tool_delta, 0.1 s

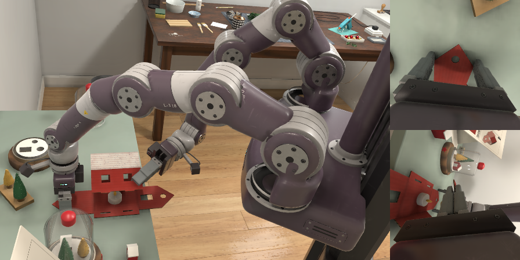R -48 694 730, -61 24 -75, 10 -92 -38, 6. L -233 788 721, 0 100 0, -23 0 97, 86. Base. Camera 800, 8 57 82, 99 -15 0

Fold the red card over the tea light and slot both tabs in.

R506493504510500489499 L499499504500500500490 B500500500
